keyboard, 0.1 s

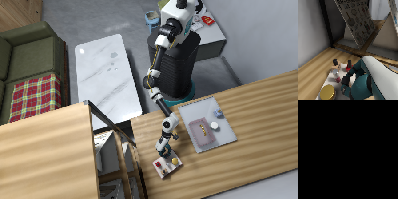R 7 1049 97, 31 77 -55, -87 0 -49, 7, tips 16 31 124, 16 60 125, 6 45 62, -10 43 56, -22 42 51. Base. Camera 1141, -9 90 43, 99 10 0

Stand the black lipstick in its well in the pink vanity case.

> f3 x7
